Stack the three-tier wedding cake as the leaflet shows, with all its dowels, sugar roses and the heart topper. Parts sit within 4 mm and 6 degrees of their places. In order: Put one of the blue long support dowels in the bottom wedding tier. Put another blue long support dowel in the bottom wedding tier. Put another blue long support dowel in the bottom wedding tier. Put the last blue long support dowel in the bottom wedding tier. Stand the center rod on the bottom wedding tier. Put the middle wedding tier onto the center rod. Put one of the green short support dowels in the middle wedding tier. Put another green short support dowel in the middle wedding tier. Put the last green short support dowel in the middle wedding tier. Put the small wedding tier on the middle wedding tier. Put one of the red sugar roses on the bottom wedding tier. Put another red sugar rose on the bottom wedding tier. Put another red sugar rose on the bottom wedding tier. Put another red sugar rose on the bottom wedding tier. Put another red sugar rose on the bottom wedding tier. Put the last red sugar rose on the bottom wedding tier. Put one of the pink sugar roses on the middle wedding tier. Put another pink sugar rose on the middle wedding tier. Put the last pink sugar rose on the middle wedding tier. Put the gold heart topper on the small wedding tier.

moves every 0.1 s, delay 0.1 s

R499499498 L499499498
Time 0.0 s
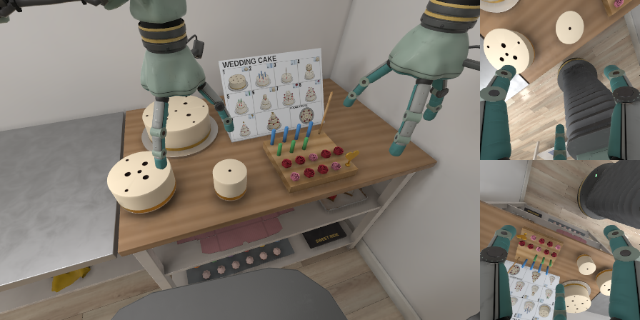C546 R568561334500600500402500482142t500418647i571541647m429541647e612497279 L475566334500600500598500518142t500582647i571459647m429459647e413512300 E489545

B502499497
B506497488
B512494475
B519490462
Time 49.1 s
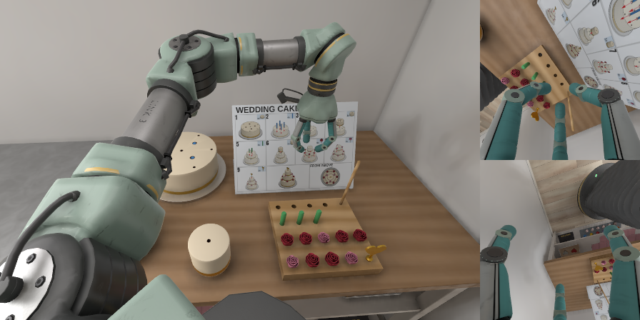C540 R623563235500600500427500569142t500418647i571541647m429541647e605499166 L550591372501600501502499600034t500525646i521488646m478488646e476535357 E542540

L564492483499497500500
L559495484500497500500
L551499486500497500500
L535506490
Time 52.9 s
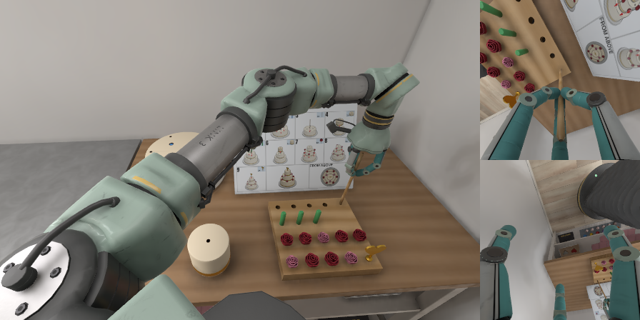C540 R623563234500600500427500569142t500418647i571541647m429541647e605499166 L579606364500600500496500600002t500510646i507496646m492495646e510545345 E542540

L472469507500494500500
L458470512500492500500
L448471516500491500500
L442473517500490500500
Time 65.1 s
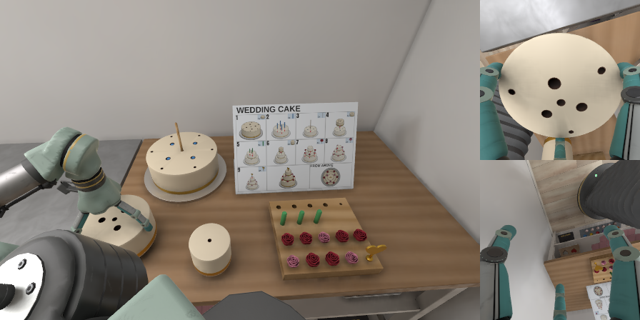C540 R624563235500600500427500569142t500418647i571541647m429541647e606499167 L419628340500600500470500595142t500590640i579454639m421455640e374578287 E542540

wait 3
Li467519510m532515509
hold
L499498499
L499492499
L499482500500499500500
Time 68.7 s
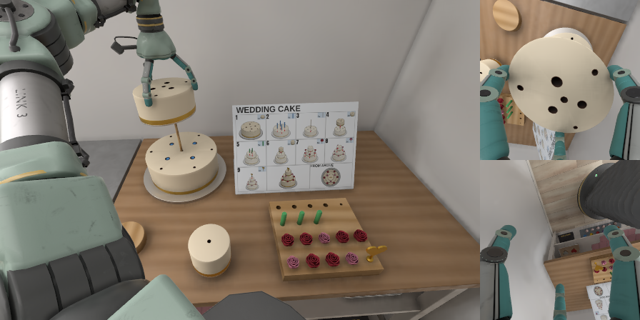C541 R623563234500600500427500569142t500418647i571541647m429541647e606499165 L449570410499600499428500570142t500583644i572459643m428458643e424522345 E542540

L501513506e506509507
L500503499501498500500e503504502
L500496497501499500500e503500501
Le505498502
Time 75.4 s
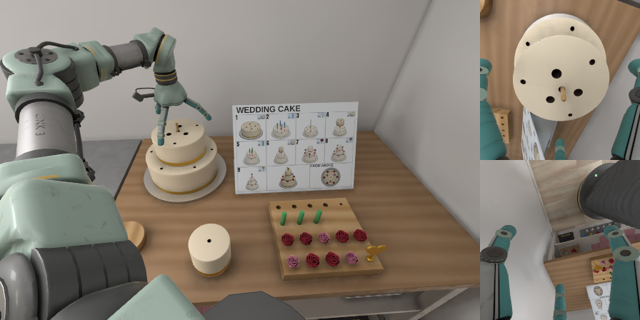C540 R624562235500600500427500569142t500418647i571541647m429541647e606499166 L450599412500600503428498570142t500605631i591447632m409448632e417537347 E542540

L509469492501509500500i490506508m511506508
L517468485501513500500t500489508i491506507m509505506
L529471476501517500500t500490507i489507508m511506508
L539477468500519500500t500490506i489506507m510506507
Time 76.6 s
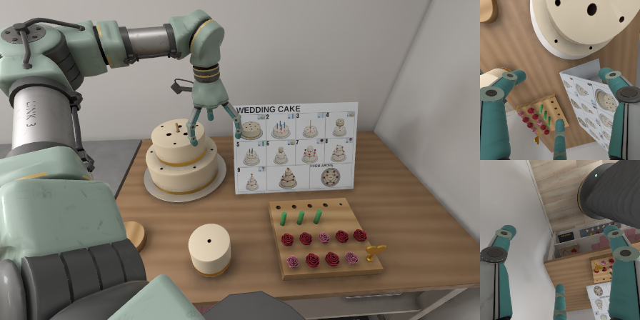C540 R624563235500600500427500569142t500418647i571541647m429541647e606499166 L485587383504600505482496598119t500572647i556467647m443467647e421528347 E542540

L550509459500523499500t500492500i491506500m510505500
L550510459500523499500t500492500i490506500m510506500e535494512
L550513460500522498500t500492500i490505500m510506500
L549516461500522498500t500491500i490505500m510506500
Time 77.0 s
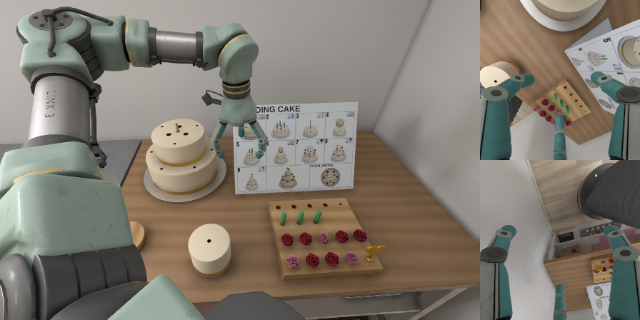C540 R623563235500600500427500569142t500418647i571541647m429541647e606499166 L503590369505600504510496599094t500561647i545474647m455474647e431525350 E542540

L547521463500523498500t500491500i490506500m510506500e546492509
L545527464500523498500t500491500i489506500m511506500
L539537469500522498500t500491500i489506500m511506500e548500508
L533545474499522498500t500488500i489507500m511506500e545508508
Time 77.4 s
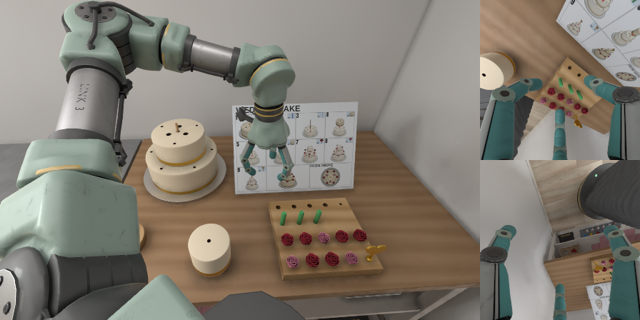C540 R623563235500600500427500569142t500418647i571541647m429541647e606499166 L520598355508600502537495593068t500550647i533481647m467481647e447522353 E542540

L523552482499522498500t500488500i495503500m505503500
L514554488500521498500t500487499i495503499m505503499
L506547494500516499500t500487499
L501536497500511499500t500496499i493504498m506504498e518512504
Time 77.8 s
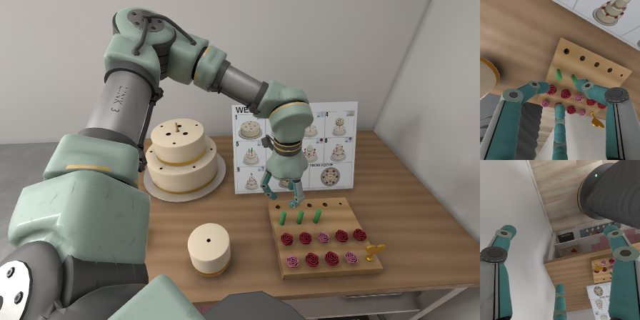C540 R623562235500600500427500569142t500418647i571541647m429541647e605499166 L529615348509600499560495580044t500535647i524486647m476486647e460526356 E542540

L499521499500506499500t500491496i485509493m516509493
Lt500499500i499501500m501501500
Lt500489497i491505496m509505496
Lt500502502i508495503m492495503
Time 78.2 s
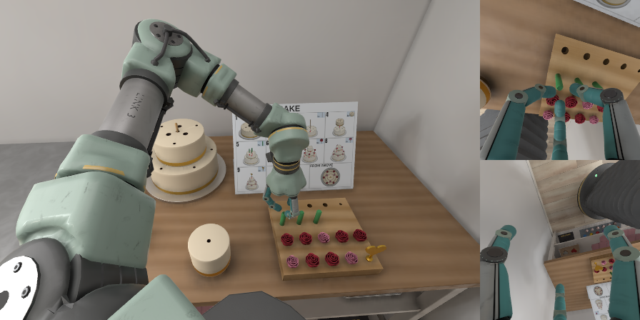C540 R623563235500600500427500569142t500418647i571541647m429541647e605499166 L530625347510599498568495573022t500525644i514492643m486492643e464530357 E542540

Lt500499500i500499500m501500500
Lt500503502i508495503m492496503
Li505497502
L499499501
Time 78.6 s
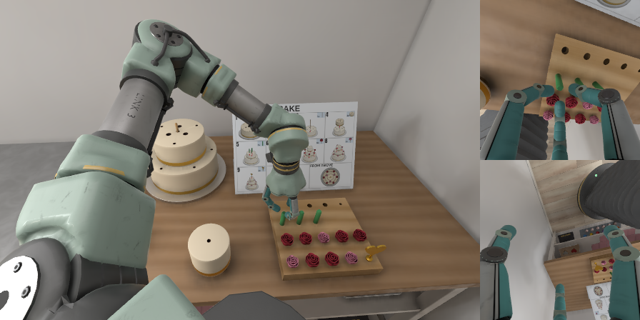C540 R623563235500600500427500569142t500418647i571541647m429541647e605499166 L530625347510599498568495573026t500524645i517490645m483490645e464530357 E542540

hold
Lm499499501
hold
L499499500
hold
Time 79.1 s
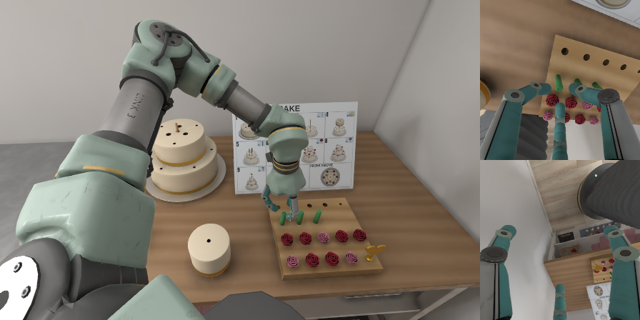C540 R623563235500600500427500569142t500418647i571541647m429541647e605499166 L530625347510599498568495573034t500525646i521487646m478487647e464530357 E542540

hold
L499505499t500496500i496502500m505503499
L499512499m505503499
L499517499t500496500i496502500m505503500e511505501
L499516499t500496500i496503500m504502500e512502500
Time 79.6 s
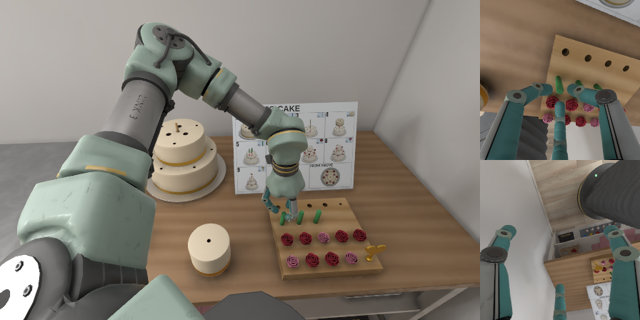C540 R623563235500600500427500569142t500418647i571541647m429541647e605499166 L530628347510599498568495573026t500521646i518489646m482490646e465531357 E542540

L499511499t500496500i496503500m504502500e511499499
Lt500496500i496503500m504502500e506501500
Lt500496500i496502500m504502500
Lt500496500i496502500m504502500
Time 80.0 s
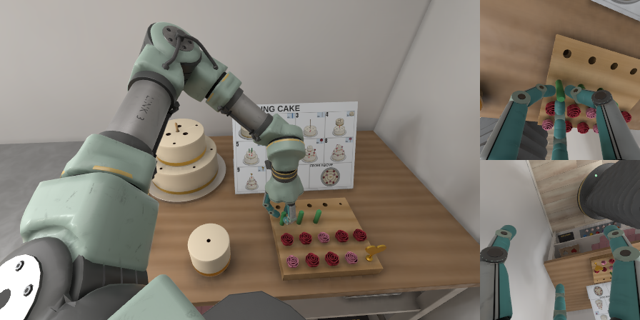C540 R623563235500600500427500569142t500418647i571541647m429541647e605499166 L530632347510599498568495573016t500517646i514492646m486492646e468531357 E542540

Lt500496500i496502500m504502500
L499497499t500496500i496503500m504503500
L499487499t500498499i496502498m504502498
L499475499t500493496i490506494m510506494
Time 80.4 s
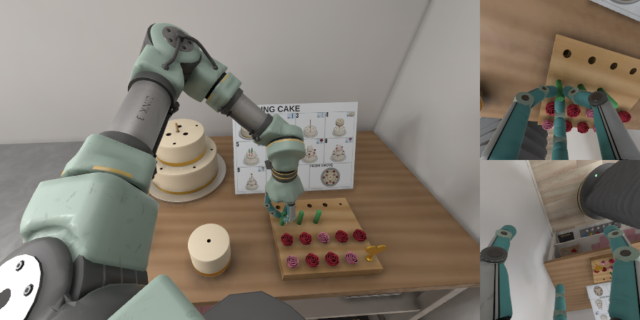C540 R623563235500600500427500569142t500418647i571541647m429541647e605499166 L530632347510599498568495573011t500514647i511493648m489493647e468531357 E542540

L499463500500499500500t500489493i485509489m515509489
L497455500500497500500t500488494i484509490m515509490
L493447504500494500500
L487442508500492500500i485508491
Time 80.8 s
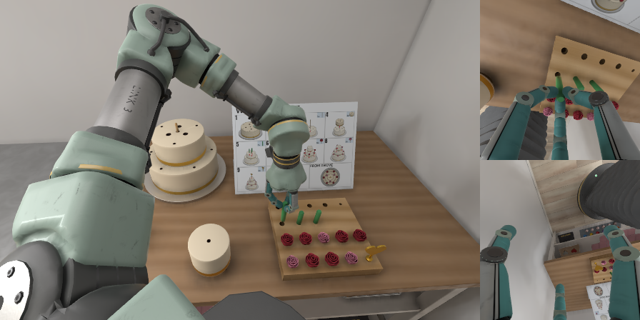C540 R623563235500600500427500569142t500418647i571541647m429541647e605499166 L530619348510599498566495575008t500513646i510494646m490494646e465525355 E542540

L477444517500490500500e464478488
L467450524500490500500e457485489
L459459533500489500500e453493490
L454465537500489500500e455496489
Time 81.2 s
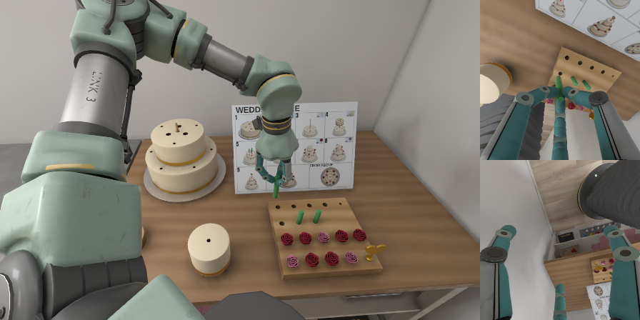C540 R623563235500600500427500569142t500418647i571541647m429541647e605499166 L522600354511599499557494582008t500513646i510494646m490494646e452516351 E542540

L452472540500489500500e458501490
L450475541500489501500e462504490
L450477543500489501500
L450478543500488501500
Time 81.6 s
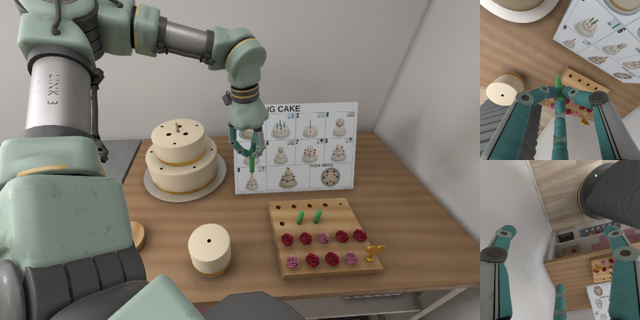C540 R623563235500600500427500569142t500418647i571541647m429541647e606499166 L506590369511599500546495589008t500513646i510494646m490494646e435515347 E542540

L451479543500488500500
L451479543500488500500
L451478543501489501500
L450478543501489501500
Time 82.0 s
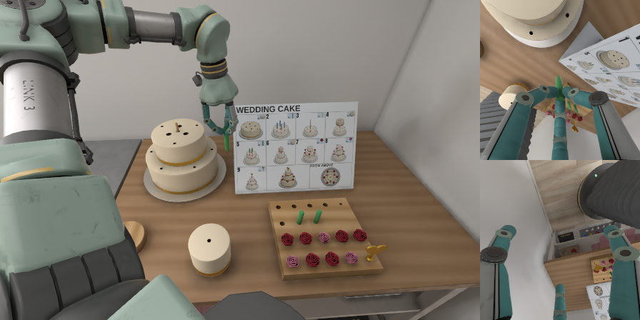C540 R623562235500600500427500569142t500418647i571541647m429541647e606499166 L489583385511599501532495595008t500513646i510494646m490494646e425517344 E542540

L451478542501488501500e497500499
L450479542500488501500e501501501
L450480542500488501500
L450483542500488501500
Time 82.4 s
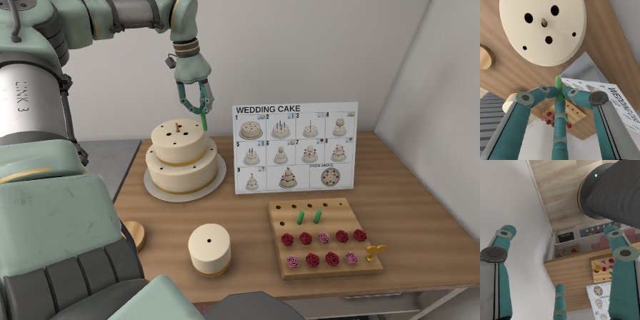C540 R624563235500600500427500569142t500418647i571541647m429541647e606499166 L472576401510599503518495598008t500513646i510494646m490494646e422517343 E542540

L452489541501488500500
L455497537501489500500
L462509530501490501500
L471519521501492501500
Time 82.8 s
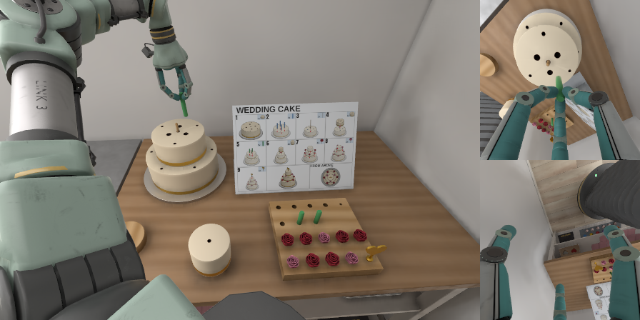C540 R624563235500600500427500569142t500418647i571541647m429541647e606499166 L454574417510599504503495600008t500513646i510494646m490494646e428519346 E542540

L483525512501494501500
L491526505501495500500
L497518500
hold
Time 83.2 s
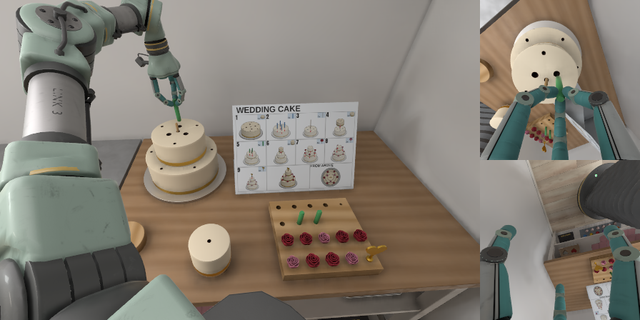C540 R623563235500600500427500569142t500418647i571541647m429541647e606499166 L449583421509599505497495600008t500513646i510494646m490494646e429523348 E542540

hold
hold
hold
hold
hold
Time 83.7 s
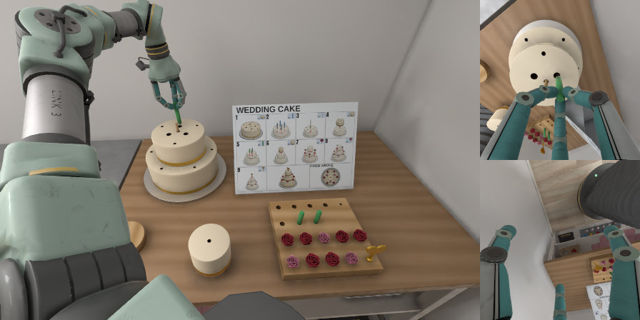C540 R623563235500600500427500569142t500418647i571541647m429541647e606499166 L449584421509599506496495600008t500513646i510494646m490494646e428524348 E542540

L501498497
hold
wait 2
L498499498
L496501498
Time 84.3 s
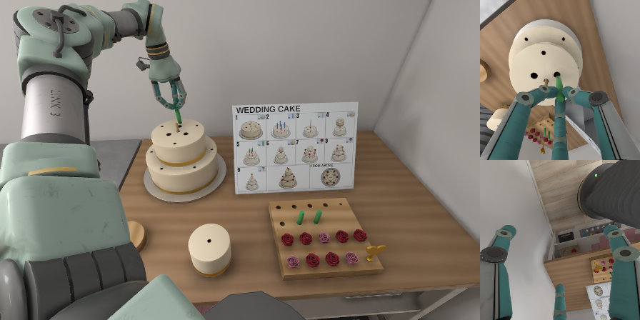C540 R623563235500600500427500569142t500418647i571541647m429541647e606499166 L450584420509599506496495600008t500513646i510494646m490494646e427524348 E542540

L496504498
L497506498
L499509498
L500513498
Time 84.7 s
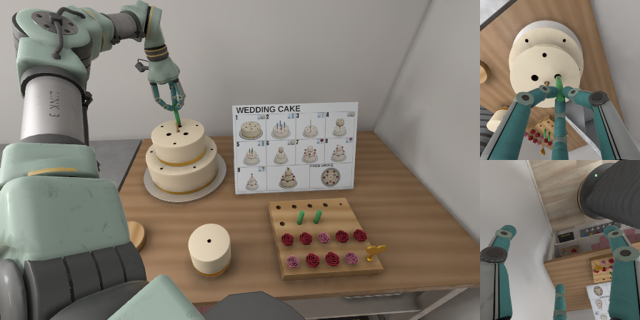C540 R623563235500600500427500569142t500418647i571541647m429541647e606499166 L449586420509599506496495600008t500513646i510494646m490494646e427525348 E542540

L501521498
L500528498t500488493i486509491
L500531498e496518504
L500528498
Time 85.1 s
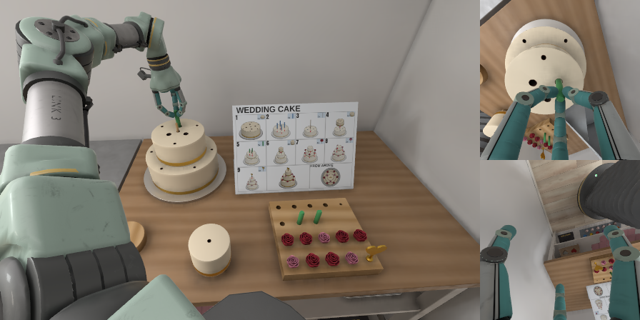C540 R623563235500600500427500569142t500418647i571541647m429541647e606499166 L449593420509599506496495600008t500513646i510494646m490494646e425528349 E542540

L499518498
L499508498
hold
hold
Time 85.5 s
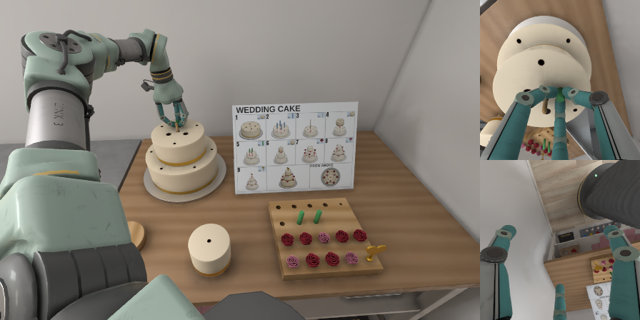C540 R623563235500600500427500569142t500418647i571541647m429541647e606499166 L449600420509599506496495600008t500513645i510494646m490494646e424532349 E542540

hold
Lt500491496i489507494m511506494
Lt500497499i496502498m504502498
L499497499t500501500i501500500m499500500
L499496498t500502500i502499500m498499500
L498488498t500503500i503499500m498499500
